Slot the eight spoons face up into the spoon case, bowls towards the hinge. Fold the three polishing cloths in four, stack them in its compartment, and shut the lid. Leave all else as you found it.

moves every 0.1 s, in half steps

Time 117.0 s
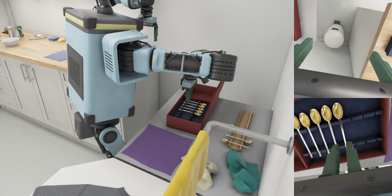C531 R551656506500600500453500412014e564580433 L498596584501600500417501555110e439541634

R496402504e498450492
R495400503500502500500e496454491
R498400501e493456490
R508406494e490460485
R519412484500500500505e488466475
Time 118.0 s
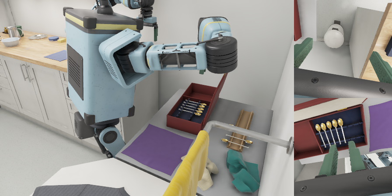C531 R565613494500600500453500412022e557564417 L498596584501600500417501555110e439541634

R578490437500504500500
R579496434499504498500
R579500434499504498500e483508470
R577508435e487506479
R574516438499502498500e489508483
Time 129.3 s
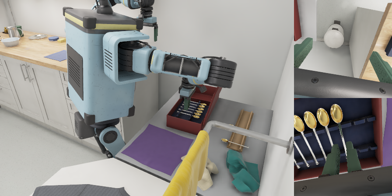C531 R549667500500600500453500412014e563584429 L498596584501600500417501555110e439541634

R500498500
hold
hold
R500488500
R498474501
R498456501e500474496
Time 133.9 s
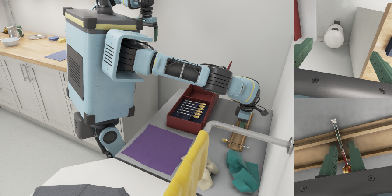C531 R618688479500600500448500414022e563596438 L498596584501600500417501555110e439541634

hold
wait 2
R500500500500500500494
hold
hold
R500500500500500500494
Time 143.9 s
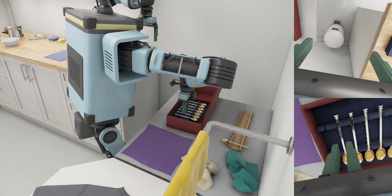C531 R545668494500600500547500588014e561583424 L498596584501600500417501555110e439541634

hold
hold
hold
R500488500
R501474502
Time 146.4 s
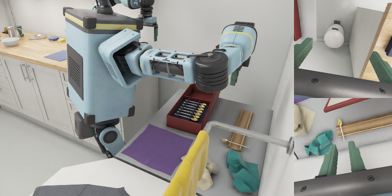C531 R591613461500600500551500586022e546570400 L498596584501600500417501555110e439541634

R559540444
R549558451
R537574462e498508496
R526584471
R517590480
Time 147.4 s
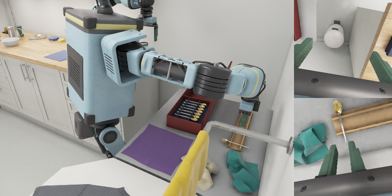C531 R603659449500600500551500586022e547578401 L498596584501600500417501555110e439541634

R496588504500500500500e518514522
R493582504e519514524
R494572505
R493564504
R495552503
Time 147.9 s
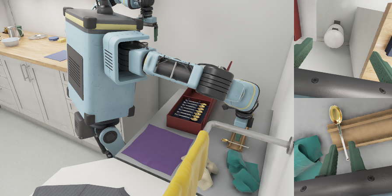C531 R601680451500600500551500586022e552583407 L498596584501600500417501555110e439541634

R496544502
R498536501
R500528500
R500520500
R500512500
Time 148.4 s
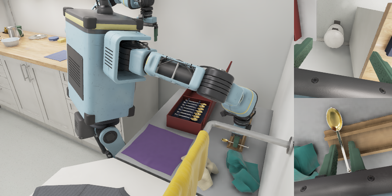C531 R601688451500600500551500586022e554587410 L498596584501600500417501555110e439541634

R500506500
hold
hold
R500498500500500500494
hold
R500500500500500500494
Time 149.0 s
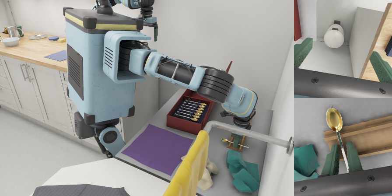C531 R601688451500600500551500586016e554587410 L498596584501600500417501555110e439541634

R500500500500500500494
R500500500500500500496
R500500500500500500497
R500500500500500500497
hold
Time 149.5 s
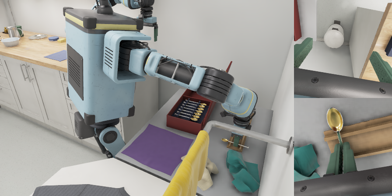C531 R601688451500600500551500586004e554587410 L498596584501600500417501555110e439541634

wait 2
R502492499500500500504
R502482499
R502468499
R504454498500498500500
R505442497500492500500e491474482
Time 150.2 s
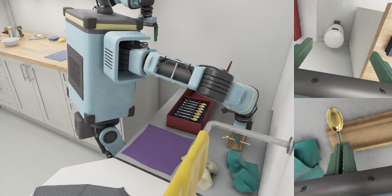C531 R602681450500600500551500586004e552585408 L498596584501600500417501555110e439541634

R504434498500484500500
R502430499498476501500
R503426496498470501500
R501428497500466500500
R502426499500464500500
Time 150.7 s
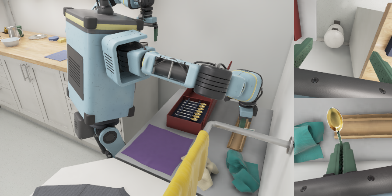C531 R602662450501600500528500596004e548579402 L498596584501600500417501555110e439541634

R502424499498464501500
R502426499499464503500
R499428498501464502500
R499428498500462500500
R498428501500462500500
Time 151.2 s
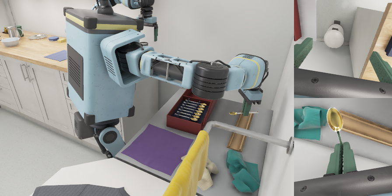C531 R602641449500600500493500600004e545576398 L498596584501600500417501555110e439541634

R494430505500464500500e496482497
R487434513498464501500
R477440521498464501500
R469446527498464501500
R466448530500464500500
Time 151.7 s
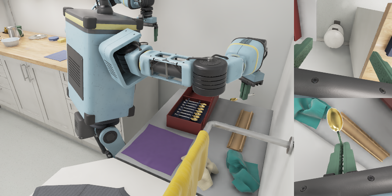C531 R598623453500600499459501591004e544572398 L498596584501600500417501555110e439541634

R462452535501464502500
R459458538501464502500
R457466539500462500500
R454476543500462500500
R450488547500464500500
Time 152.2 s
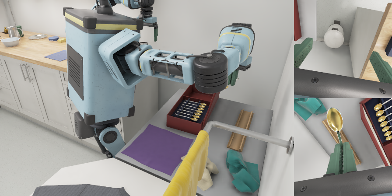C531 R586613464501600500429501570004e545570399 L498596584501600500417501555110e439541634

R448496548501464502500
R446498549501464502500e512488514
R446500549500464500500e513484518
R445500550500462500500
R445500550500462500500
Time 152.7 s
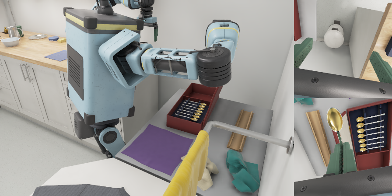C531 R571612477501600500409501541004e549567404 L498596584501600500417501555110e439541634

R446502549501464502500
R448504548501464502500
R451510545500464500500
R455518540500464500500
R460526536501464502500e516492528
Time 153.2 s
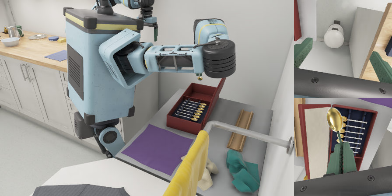C531 R557614490500600500400500507004e555564413 L498596584501600500417501555110e439541634

R462532532501462502500
R467536528500462500500
R468542525500464500500
R474546515500464500500
R480552505500464500500
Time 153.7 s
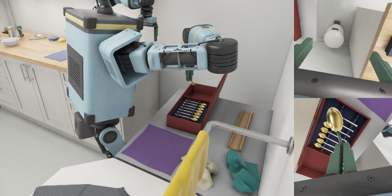C531 R547625497500600499404500472004e559566421 L498596584501600500417501555110e439541634

R486560494502464499500
R491566487502464499500
R494568483500462500500
R493566481500462500500e496522491
R493566481500464500500
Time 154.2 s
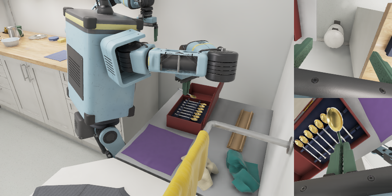C531 R544643493500600500420500440004e559573419 L498596584501600500417501555110e439541634

R494568483499464498500
R493570481499464498500
R494566483500464500500
R495564485500470500500
R496560487500476500500
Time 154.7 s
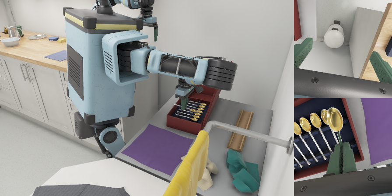C531 R543662489500600500445500417004e558581418 L498596584501600500417501555110e439541634

R497550490500482500500
R499540494500488500500e504510507
R499526498
R500514500
R500506500
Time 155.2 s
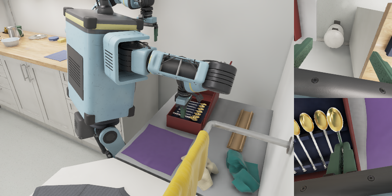C531 R542671487500600500453500412004e559585419 L498596584501600500417501555110e439541634

hold
hold
R500502500
R502506499
R502510499
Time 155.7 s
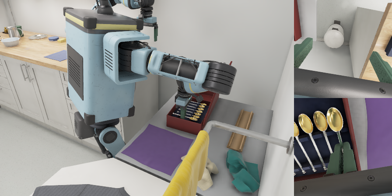C531 R542673487500600500453500412004e559585419 L498596584501600500417501555110e439541634

R502512499
R502514499
R500514500
R500512500
R500510500
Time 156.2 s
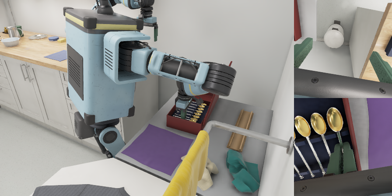C531 R543676487500600500453500412004e559587420 L498596584501600500417501555110e439541634

R500508500
R500506500
hold
hold
hold
R500500500500500500510
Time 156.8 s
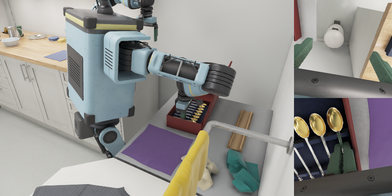C531 R543678487500600500453500412004e559587421 L498596584501600500417501555110e439541634

R500500500500500500509
hold
hold
R500496500
R500488500
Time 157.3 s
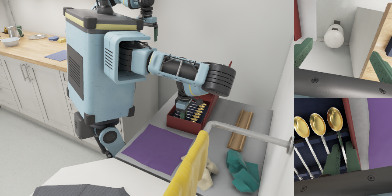C531 R543677487500600500453500412013e559587420 L498596584501600500417501555110e439541634

R500476500
R500466500
R500460500
R500458500
R500462500
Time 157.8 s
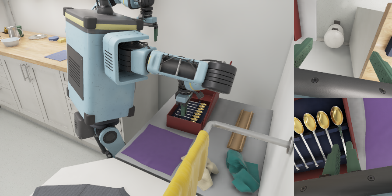C531 R543667487500600500453500412013e558583417 L498596584501600500417501555110e439541634

R500472500
R500486500
R500494500
hold
hold
hold
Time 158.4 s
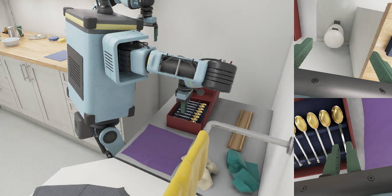C531 R543664487500600500453500412013e558582416 L498596584501600500417501555110e439541634

R500500509
R500500522500500500519
R501498538e520494544
R502496553500500500538
R502494566
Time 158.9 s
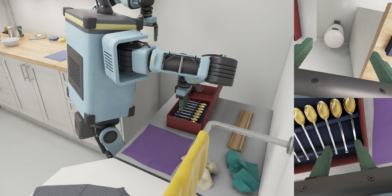C531 R543663497500600500453500412051e562581425 L498596584501600500417501555110e439541634

R498494577500500500530
R499494583
R499496583500500500521
R496498582502502499500
R496502582502502499511e506502584
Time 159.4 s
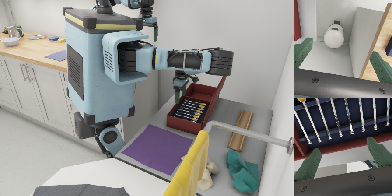C531 R542662519500600500452500412094e567582448 L498596584501600500417501555110e439541634

R495506583500504500500e502504584
R494510581500504500511e497510580
R492516573e493516571
R494520563502504499500e492518560
R496528547e491520545
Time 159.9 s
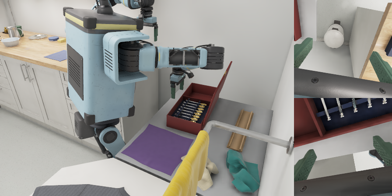C531 R541666538500600500449500414109e566586470 L498596584501600500417501555110e439541634

R497536530e491522531
R500540518
R501544506
R501542502
R503534501
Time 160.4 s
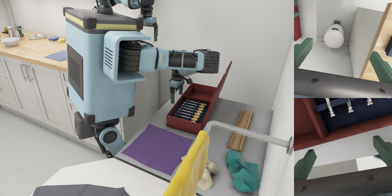C531 R540678543500600500449500414109e563592475 L498596584501600500417501555110e439541634

R500524500
R500516500
R500508500
hold
hold
R502500499
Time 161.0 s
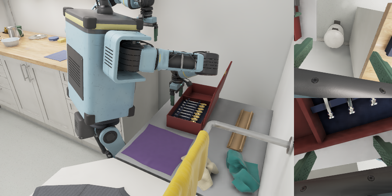C531 R540681543500600500449500414109e563595476 L498596584501600500417501555110e439541634

R505500497
R508500494
R512500492
R515500490
R519500488
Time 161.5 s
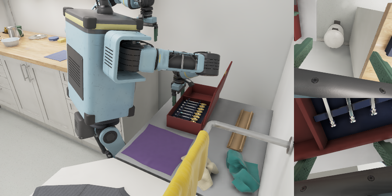C531 R543681541500600500449500414110e563595474 L498596584501600500417501555110e439541634

R521500487
R522500487
R524500486
R524500486
R522500487
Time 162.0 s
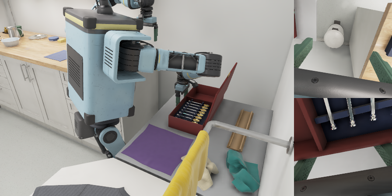C531 R548681538500600500450500414109e564594470 L498596584501600500417501555110e439541634

R522500487
R524502486
R524502486e504492489
R523502484
R524500486
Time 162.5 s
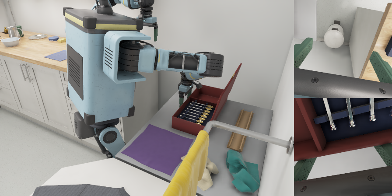C531 R553681535500600500449500414109e565593467 L498596584501600500417501555110e439541634

R526500485
R524500486500500500500
R524500486
R524500486
R521502487
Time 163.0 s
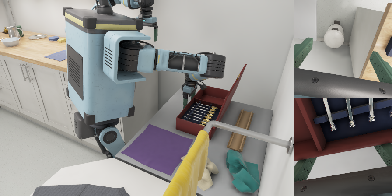C531 R558681532500600500448500414109e566592463 L498596584501600500417501555110e439541634

R519502488
R515502490
R513502494
R507500496
R504500498
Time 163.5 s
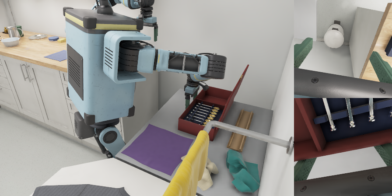C531 R561681531500600500448500414109e566592461 L498596584501600500417501555110e439541634

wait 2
R498500501
R496496504
R488490508
R482482509
R480472505
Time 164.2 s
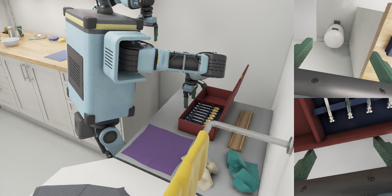C531 R558679532500600500449500414109e566591462 L498596584501600500417501555110e439541634

R483460502
R486452498e504468496
R485446496
R487448496
R489456496
